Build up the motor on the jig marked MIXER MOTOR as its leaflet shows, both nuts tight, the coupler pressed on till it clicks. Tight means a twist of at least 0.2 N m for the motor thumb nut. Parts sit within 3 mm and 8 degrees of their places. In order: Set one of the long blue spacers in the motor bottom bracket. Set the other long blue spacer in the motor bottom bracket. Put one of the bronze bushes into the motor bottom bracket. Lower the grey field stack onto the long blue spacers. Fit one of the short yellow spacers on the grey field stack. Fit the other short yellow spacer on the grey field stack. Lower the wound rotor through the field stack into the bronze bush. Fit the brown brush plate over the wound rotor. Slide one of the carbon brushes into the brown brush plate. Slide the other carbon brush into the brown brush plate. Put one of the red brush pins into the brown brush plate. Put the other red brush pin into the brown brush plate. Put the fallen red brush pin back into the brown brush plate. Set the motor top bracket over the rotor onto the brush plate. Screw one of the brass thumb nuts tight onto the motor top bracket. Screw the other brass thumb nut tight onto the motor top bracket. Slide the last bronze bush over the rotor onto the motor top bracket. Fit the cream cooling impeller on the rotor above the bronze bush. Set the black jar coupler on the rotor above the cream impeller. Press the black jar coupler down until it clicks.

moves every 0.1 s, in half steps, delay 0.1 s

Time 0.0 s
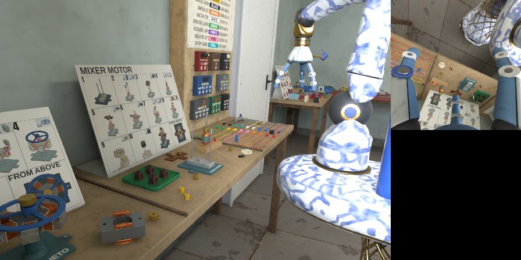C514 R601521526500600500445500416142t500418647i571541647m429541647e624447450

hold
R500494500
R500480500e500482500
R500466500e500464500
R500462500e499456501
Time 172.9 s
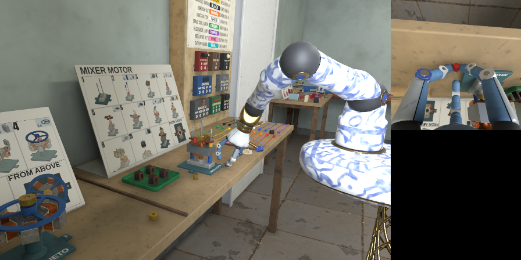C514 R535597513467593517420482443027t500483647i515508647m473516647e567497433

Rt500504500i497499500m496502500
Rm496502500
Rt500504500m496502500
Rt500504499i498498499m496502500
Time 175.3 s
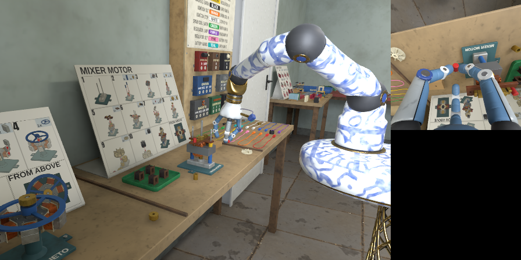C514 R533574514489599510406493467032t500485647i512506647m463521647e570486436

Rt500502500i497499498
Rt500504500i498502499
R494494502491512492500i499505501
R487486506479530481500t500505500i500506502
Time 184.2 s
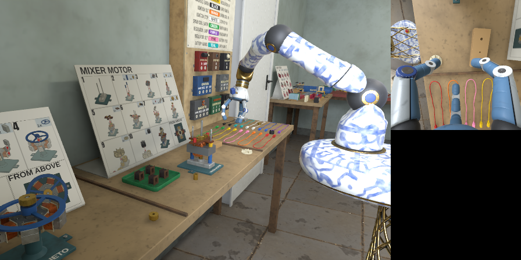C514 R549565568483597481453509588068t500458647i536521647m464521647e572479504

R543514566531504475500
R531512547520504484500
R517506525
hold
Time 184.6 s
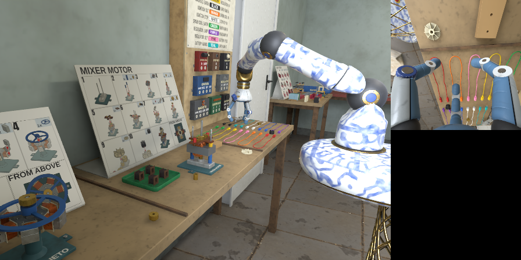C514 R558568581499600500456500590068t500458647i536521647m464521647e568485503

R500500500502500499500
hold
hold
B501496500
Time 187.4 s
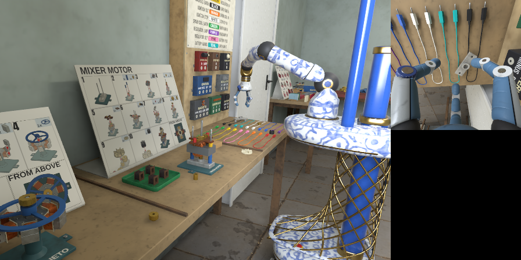C514 R583568708500600500456500590068t500458647i536521647m464521647e593485628

B505486500
hold
hold
hold
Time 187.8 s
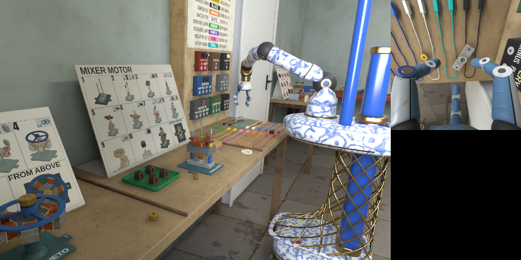C514 R584568713500600500456500590068t500458647i536521647m464521647e594485635

hold
hold
R493514516
R485530535
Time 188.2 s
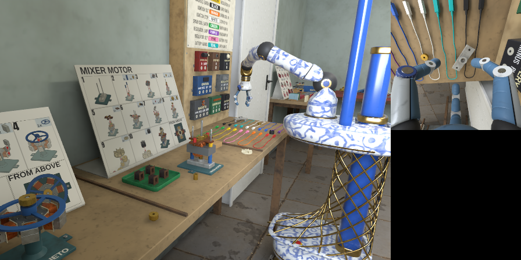C514 R584569713500600500456500590068t500458647i536521647m464521647e594485634

R481548546
R481556546
R487554531
R494546515
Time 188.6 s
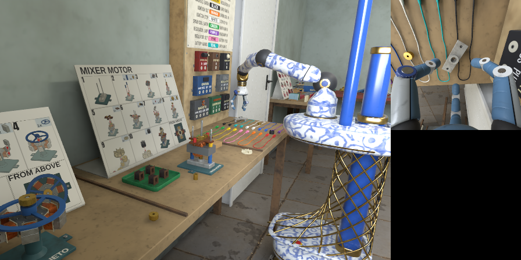C514 R580577721500600500456500590068t500458647i536521647m464521647e595494644

R498526504
hold
hold
hold
hold
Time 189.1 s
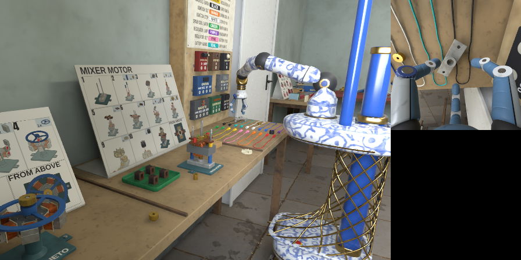C514 R580584723500600500456500590068t500458647i536521647m464521647e595498646

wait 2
R503514495
R507530492e492516496
R505538493499502498500
R503538497
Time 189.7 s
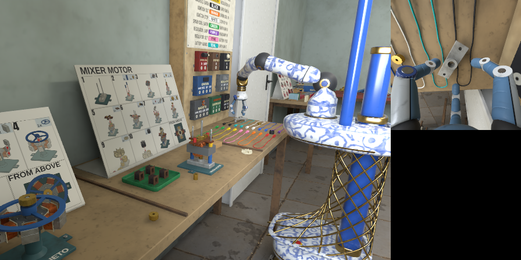C514 R580587722500600500456500590068t500458647i536521647m464521647e594499646

R502530499500500500500
R502522499
hold
R500504500
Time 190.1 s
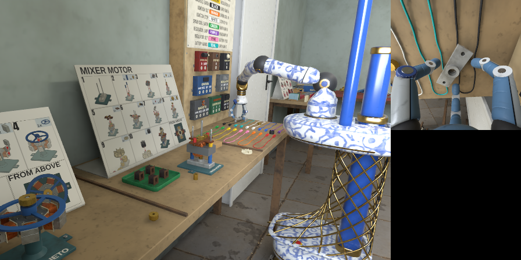C514 R581593722500600500457500590068t500458647i536521647m464521647e594503646

R500500500
hold
Rt500503500i497499500m503498500
Rt500508500i492496500m507496500
Rt500512500i489494500m511494500
Rt500512500i489494500m511494500
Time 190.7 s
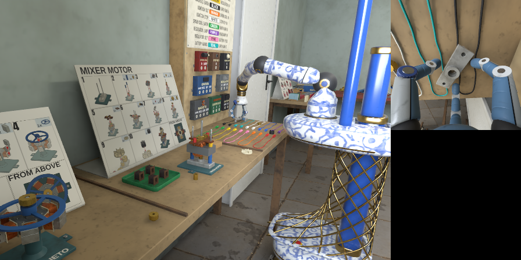C514 R581594722500600500457500590063t500461647i534520647m466520647e593503646

Rt500512500i489494500m511494500
Rt500502499i497498499m503498499
Rt500505498i494495497m506495497
Rt500509495i490492494m510492494
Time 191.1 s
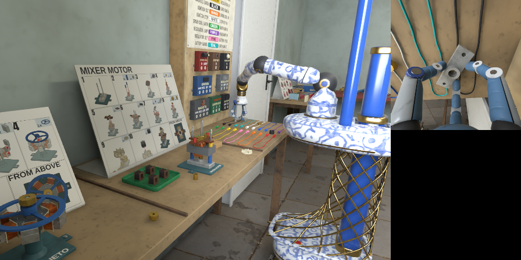C514 R581594722500600500457500590042t500471647i524516647m476516647e594503646

Rt500511496i490492495
Rt500514495i490491496m509492496
Ri494492498m506492498
Rt500513496i492493496m508493496
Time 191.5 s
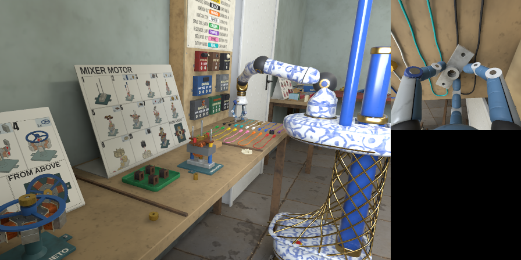C514 R581594722500600500457500590035t500471646i519514644m481514644e593503646

Rm508493496
R500494500
R499474496500496500500
R497452484500488500500
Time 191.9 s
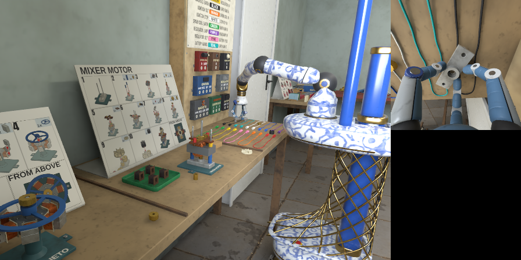C514 R581593722500600500457500590033t500471646i517514644m483514644e594503646

R489442455500478500500
R480446424500470500500e483444429
R475458405499464498500e484446413
R473468396499462498500e490448411
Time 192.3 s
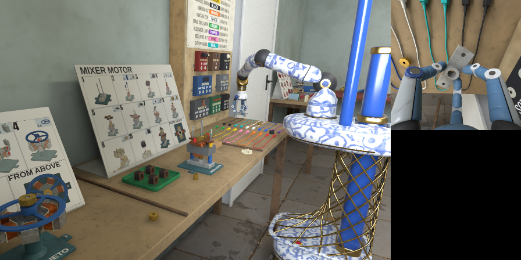C514 R578583713500600500444499583032t500471646i517514644m483514644e592493637

R471472395499462498500e498450412
R470472393499462498500e505452414
R472474392499462498500e512454416
R472474392499462498500e517456419
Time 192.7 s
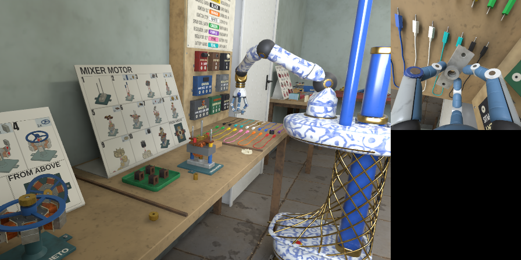C514 R572577691500600501423499564032t500471646i517514644m483514644e591482618

R473474393499462498500e521460424
R473474393499462498500e525462426
R471474395497462500500e530464429
R471472395497462500500e533468435
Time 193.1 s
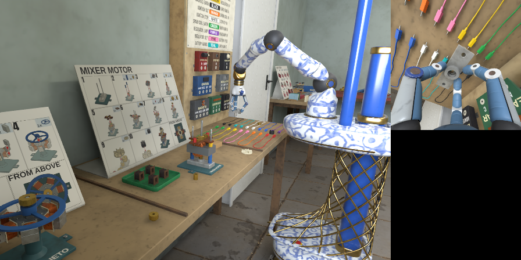C514 R566571668500600501409500540032t500471646i516514644m483514644e595473601

R471474395499462498500
R471474395499462498500
R471474395500462500500
R473472396500462500500e537480450
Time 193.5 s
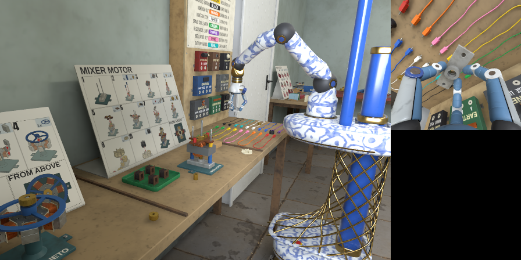C514 R560566646500600500401500513032t500471646i516514644m483514644e603466587

R473472393499464498500e534486452
R471474395497464500500e533488461
R471474395498462501500e531490465
R471474395500462500500
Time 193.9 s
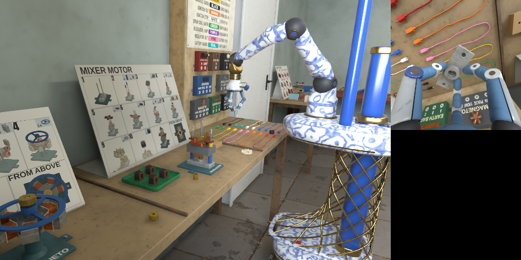C514 R554560623500600501401500486032t500471646i516514644m483514644e611462577

R473474393500462500500
R471474395499462498500
R471472395497462500500e514504473
R471474395498462501500
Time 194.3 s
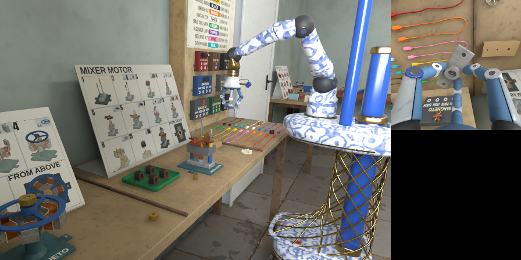C514 R547555601500600501409501459032t500471646i516514644m483514644e616461571

R473474393500462500500
R474474395499462498500
R473474396497464500500e497518477
R473474396498464501500
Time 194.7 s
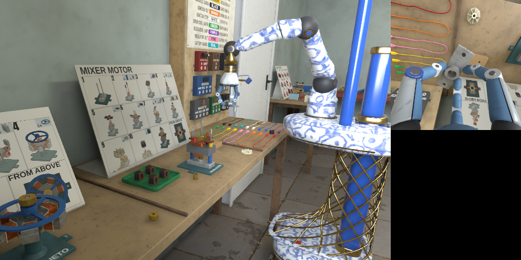C514 R541549578501600501424501435032t500471646i516514644m483514644e618463565

R472474399500464500500
R474476408500466500500
R481482428498476501500
R489488448498486501500
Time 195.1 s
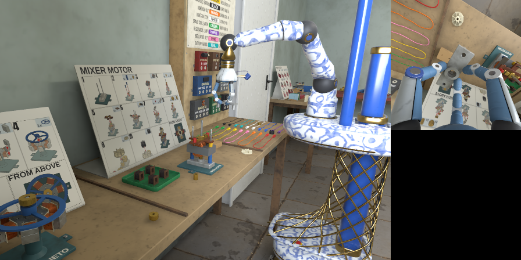C514 R535544557501600501444501417032t500471646i516514644m483514644e615468561

R495492471
R497496490497498500500
hold
R500500503
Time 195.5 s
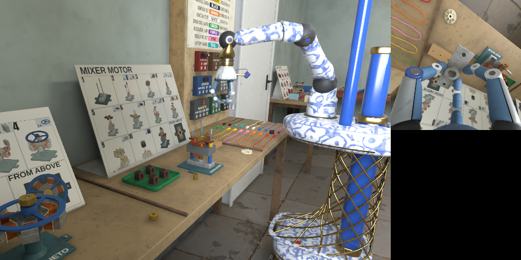C514 R533542550500600500449500414032t500471646i516514644m483514644e614470560

hold
hold
B500502500
B500507500
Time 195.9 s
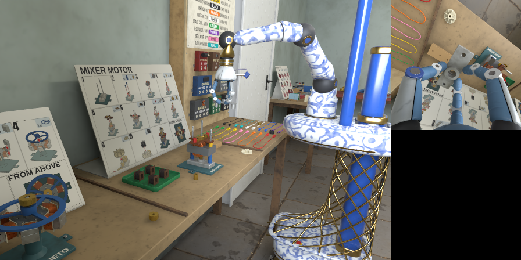C514 R533542550500600500449500414032t500471646i516514644m483514644e613470560

B500514500
B499522500
B499529500
B499534500
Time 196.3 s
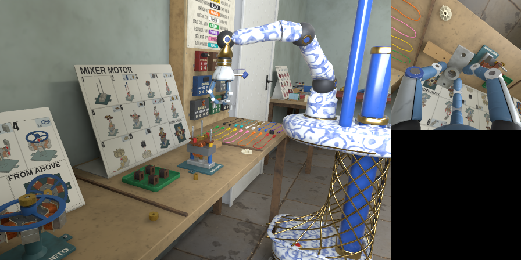C514 R530542544500600500449500414032t500471646i516514644m483514644e611470555

B500538500
B500542500
B499544501
B499544501
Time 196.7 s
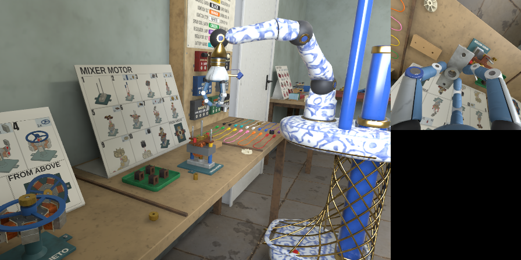C514 R522542529500600500449500414032t500471646i516514644m483514644e603470541

B499542500
B499539500
B499535500
B500530500
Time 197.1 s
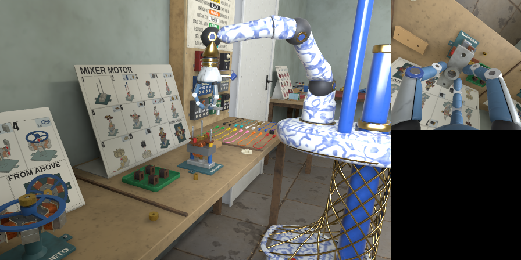C514 R513542514500600500449500414032t500471646i516514644m483514644e595470526

B500524500
B500517500
B500509500
hold
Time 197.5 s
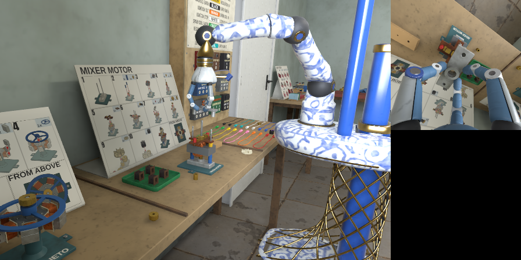C514 R509542506500600500449500414032t500471646i516514644m483514644e589470516

hold
hold
hold
R497514503
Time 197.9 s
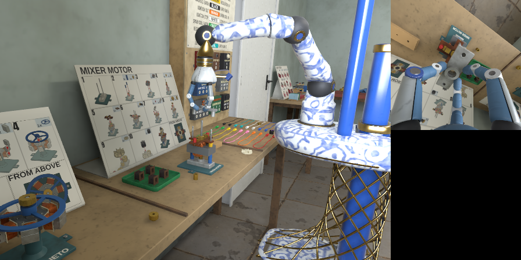C514 R509542505500600500449500414032t500471646i516514644m483514644e589470516

R494530505
R495536504
R498532501499500498500
R500518500
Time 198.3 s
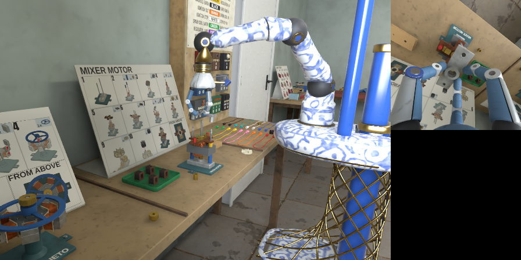C514 R508547506500600500449500414032t500471646i516514644m483514644e588472515

hold
hold
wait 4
R499502498503500500500
R499506496506500501500
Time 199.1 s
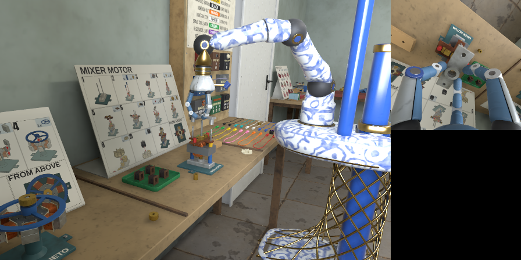C514 R508550506501600499449500414032t500471646i516514644m483514644e587473515

R499508496507500499500
R497508497509502498500
R499508498
R499510498502500499500
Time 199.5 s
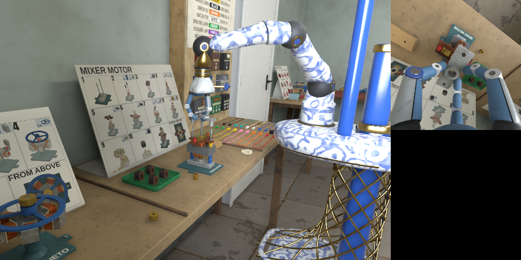C514 R508551505502600504449504414032t500471646i516514644m483514644e586475513

R501508502
R503508503
R503508503
R501510502
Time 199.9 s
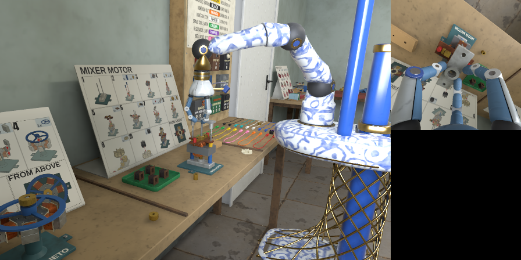C514 R508553506502600505449505414032t500471646i516514644m483514644e586476513

R501510502
R501510502
R502508499
hold
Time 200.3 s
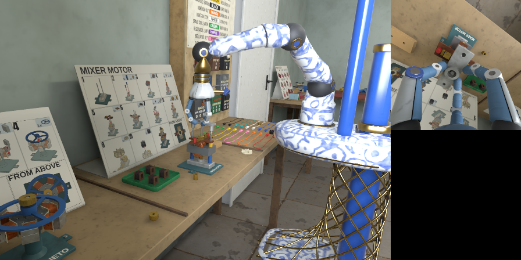C514 R508556506502600505449505414032t500471646i516514644m483514644e586477513

R500500500
hold
hold
R500510500
R500522500
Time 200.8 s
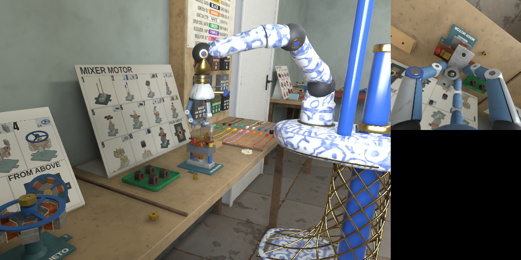C514 R508556506502600505449505414032t500471646i516514644m483514644e586477513

R501530502
R501532502e498514488
R500530500
R500522500
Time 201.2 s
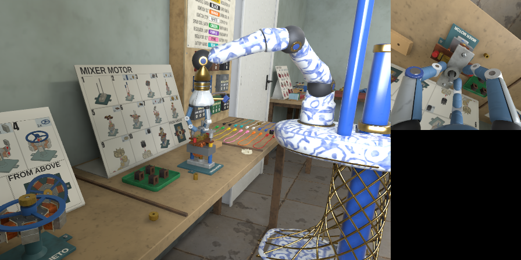C514 R508563506502600505449505414032t500471646i516514644m483514644e585479511

R501512502
hold
R500498500
hold
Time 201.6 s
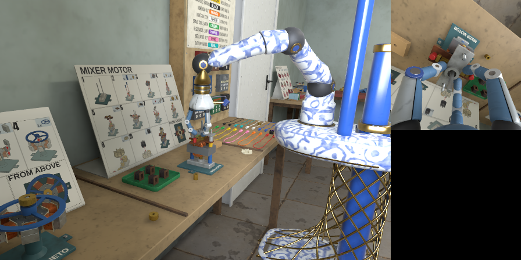C514 R508566506502600505449505414032t500471646i516514644m483514644e584480511

Rt500509497i496494498m504494498
R500500500t500503499i499498499m501498499
Rt500499500i501500500m499500500
R500500500t500499500i501501500m499501500
Rt500499500i502501500m498501500
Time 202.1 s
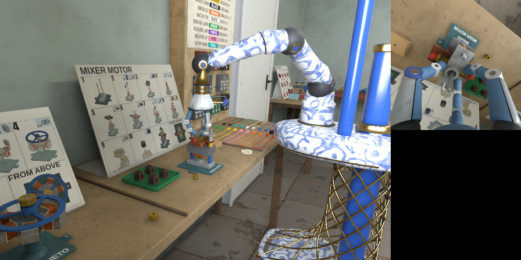C514 R508566506502600505449505414034t500470647i517514644m483514644e584480511

Rt500498500i502501500m498501500
R501496502t500494500i508503501m492503501
R501478502i510503502m490503502
R500460500t500497500i510502502m490502502
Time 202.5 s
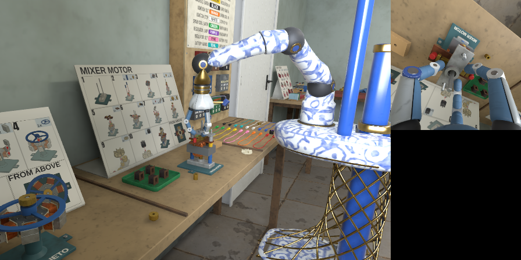C514 R508565506502600505449505414043t500465647i521516644m479517644e584480511

R500468500i507501502m493501502
Ri504500501
Ri503500501m498500501
hold
R501496502t500503500i498498500m502498500
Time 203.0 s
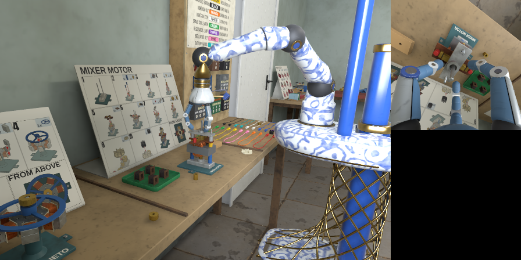C514 R508560506502600505449505414055t500464647i530518646m470518647e585478512

R506478511t500506500i496497500m504497500
R513462526500502500500i495497500m505497500
R530468556500504500500t500506500i495498500m505497500
R542486584500506500500t500503499i497499499m503498499e536450520
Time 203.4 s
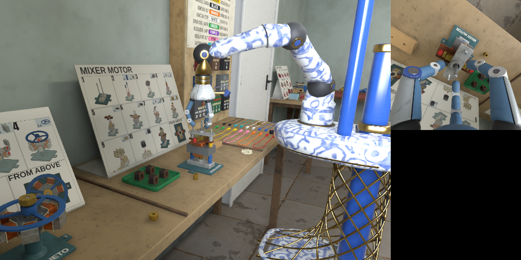C514 R509556508502600505449505414047t500468647i527516647m473516647e587475513

R549502596500506500500t500507498i492496497m508496497e534452524
R552510599500506500500t500502499i498499499m502499499e528454529
R551514602500506500500t500505499i494496498m506496498e524458532
R551514602502506499500t500498501i502501502m497501502e519464533
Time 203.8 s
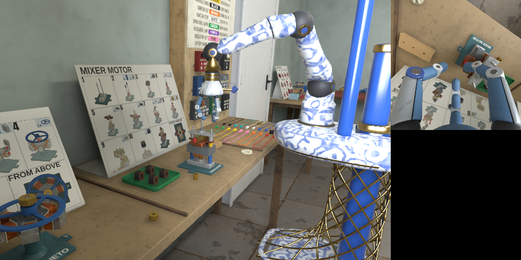C514 R519555527501600504445504417034t500474645i521513645m479512645e594464518

R552514602502506499500e515470534
R552514602e512472537
R552514600500504500500e509476539
R550514601500506500500e504478540
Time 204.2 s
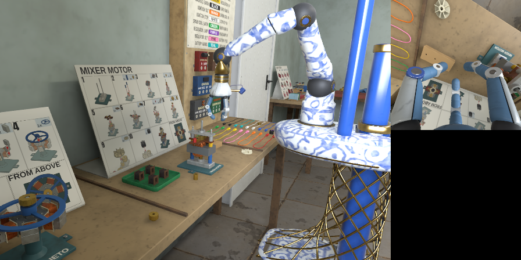C514 R530559548501600503442504419037t500473646i523513647m477513647e598457526

R550514601502506499500e501482540
R551514602502506499500e500484541
R553514601502506499500e497488544
R550512601500506500500e494490543
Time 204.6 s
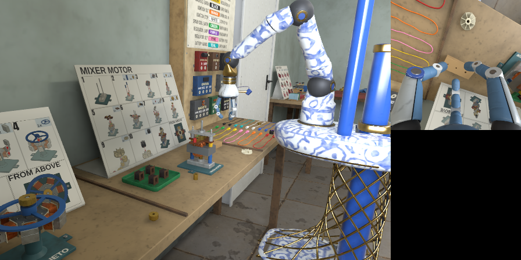C514 R541562570501600503439503421038t500473646i523513647m476513647e599452536

R550512601500506500500e490494544
R550514601500506500500e486498547
R552514600502506499500e485500548
R553514601502506499500e482504551
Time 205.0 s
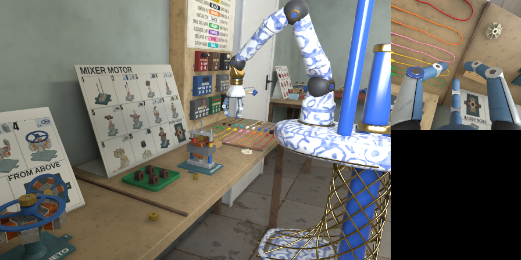C514 R553565591501600502435502424038t500473646i523513647m476513647e597451546

R551514602502506499500e479506553
R550514601500506500500e478510556
R552514600500506500500e479512560
R553514601500506500500e482516563
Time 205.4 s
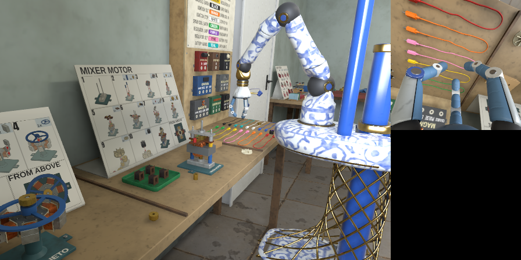C514 R562567610502600502432502426038t500473646i523513647m476513647e593452558

R552514600502506499500e481520566
R550514601503506500500e484522569
R552514600501504502500e486524573
R553514601500504500500
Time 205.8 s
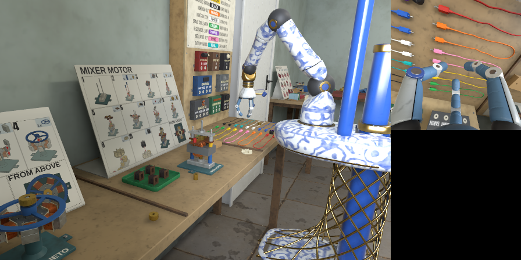C514 R575571634501600501429502430038t500473646i523513647m476513647e589456572

R553512601500506500500
R550514601503506500500
R552514600503506500500e500538577
R552514599500506500500e503544577
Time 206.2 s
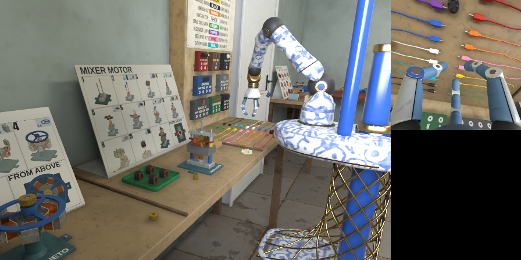C514 R586574655501600501426501432038t500473646i523513647m476513647e589462590

R550512601500506500500e510546579
R550514601501506502500e517548579
R551514598501506502500e523550576
R551516598501506502500e530556576
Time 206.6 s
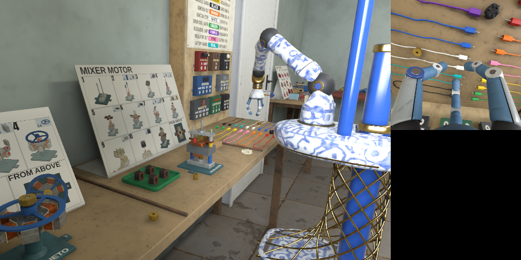C514 R597577676501600500423500436038t500473646i523513647m476513647e591473607

R548524595
R541532583503504500500
R525540554503504500500
R513540526
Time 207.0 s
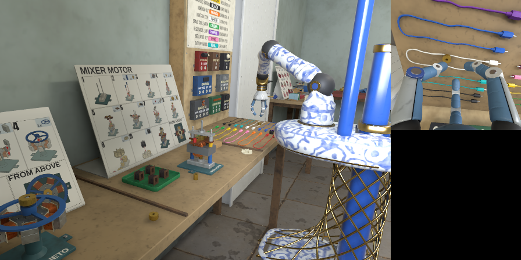C514 R607581694500600499422500438038t500473646i523513647m476513647e598485623

R503526507
hold
hold
R498498501500502500500
